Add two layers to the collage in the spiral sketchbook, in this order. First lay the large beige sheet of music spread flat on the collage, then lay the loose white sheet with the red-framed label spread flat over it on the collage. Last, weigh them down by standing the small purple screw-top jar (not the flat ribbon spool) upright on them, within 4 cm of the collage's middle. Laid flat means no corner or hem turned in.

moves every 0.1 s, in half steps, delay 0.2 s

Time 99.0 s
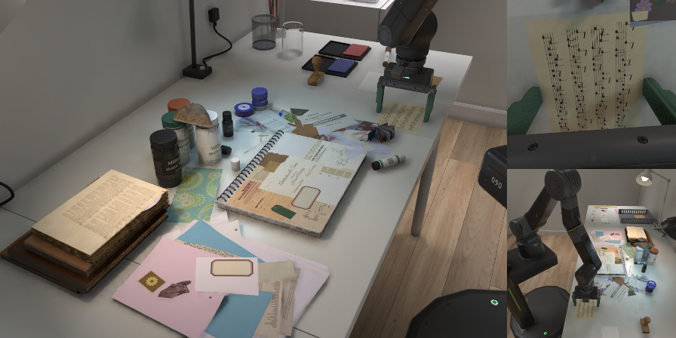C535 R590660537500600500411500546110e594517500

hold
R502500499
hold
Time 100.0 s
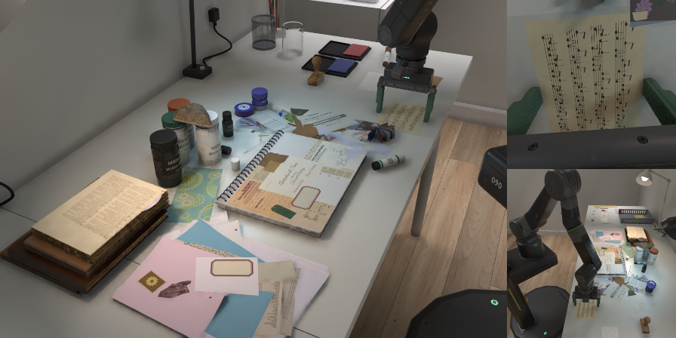C535 R590660537500600500411500546101e594517500

R501500497501500502490
R500500500501500502497
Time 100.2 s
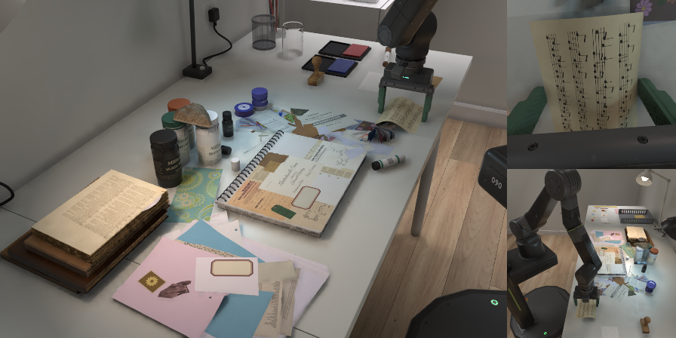C535 R590660537500600500411500546091e594517500

R500502500
hold
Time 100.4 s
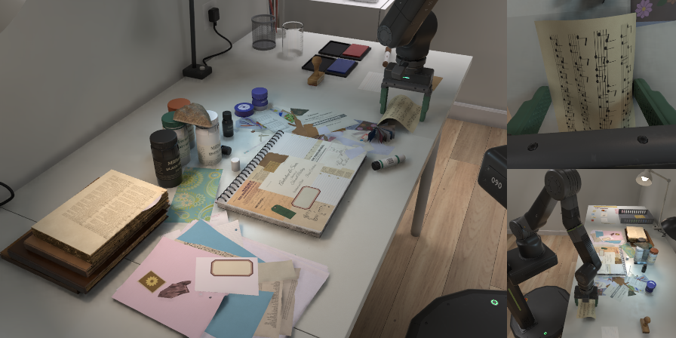C535 R590660537500600500411500546090e594517500

hold
hold
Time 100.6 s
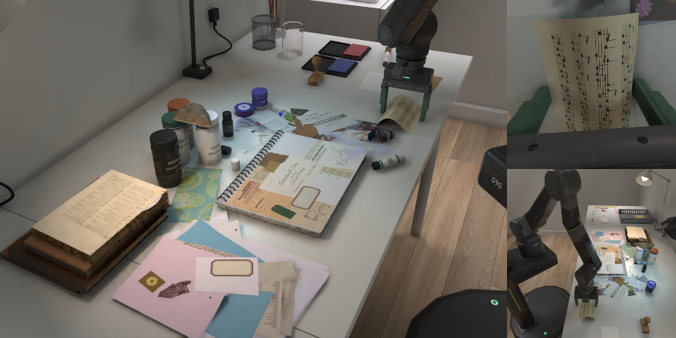C535 R590660537500600500411500546087e594517500

hold
R499502498500500500490
R499502498500500500490
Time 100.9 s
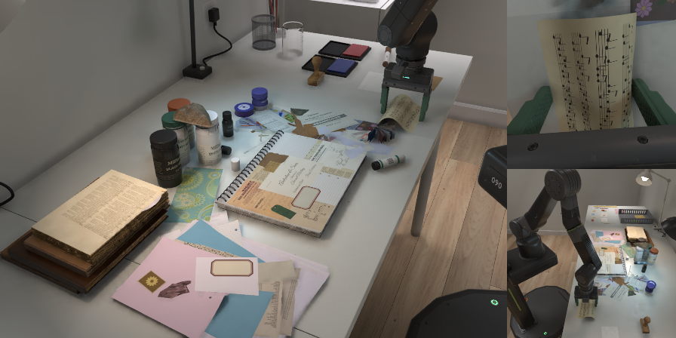C535 R590660537500600500411500546087e594517500

R499500498501500502490
R501500497501500502490
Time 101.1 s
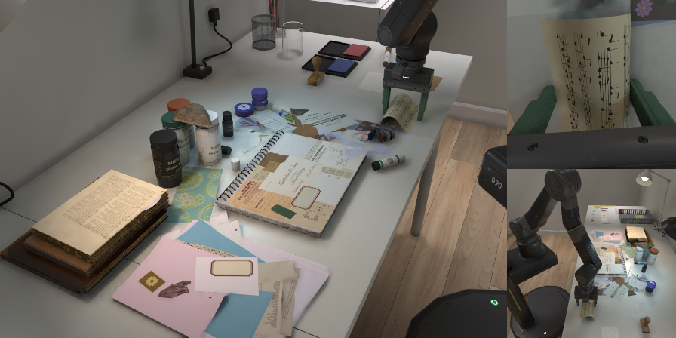C535 R590660537500600499411501546077e594517500

R501502497501500502490
hold
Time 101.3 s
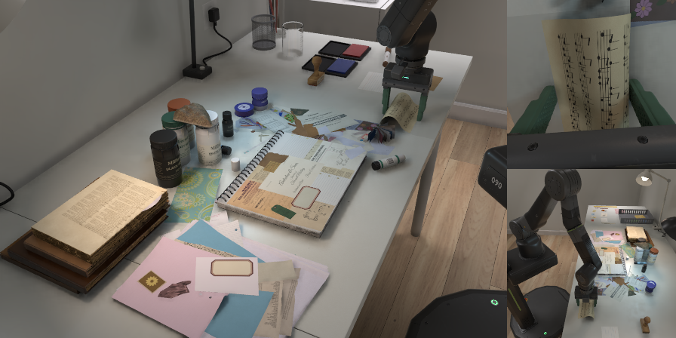C535 R590660537500600499411501546077e594517500

hold
R500502500500500500496
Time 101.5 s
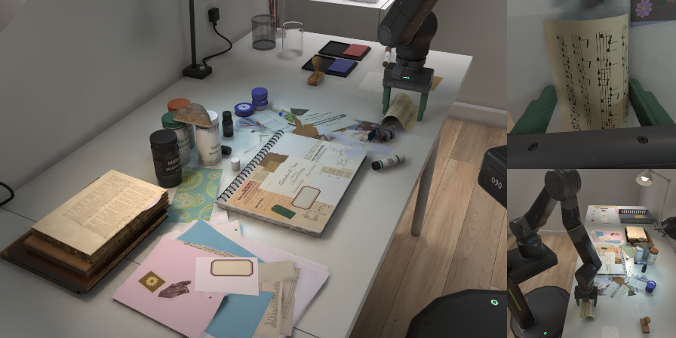C535 R590660537500600500411500546077e594517500

hold
hold
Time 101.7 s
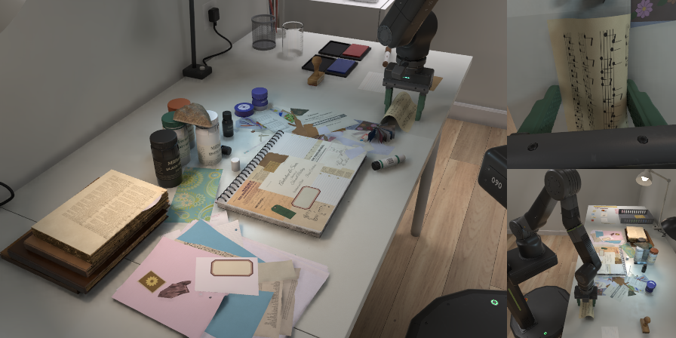C535 R590660537500600500411500546067e594517500

R499500498
R499496498
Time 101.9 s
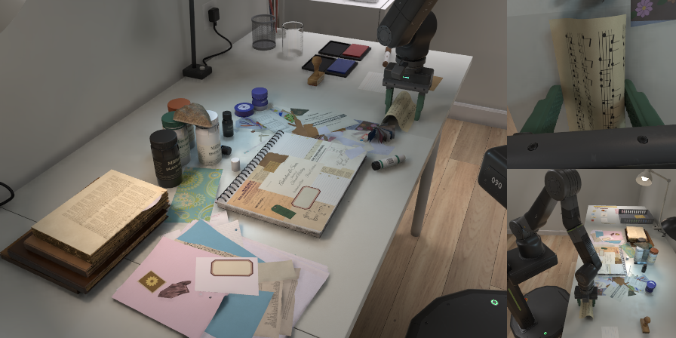C535 R590660537500600499411501546064e594517500

R499490498
R501478497
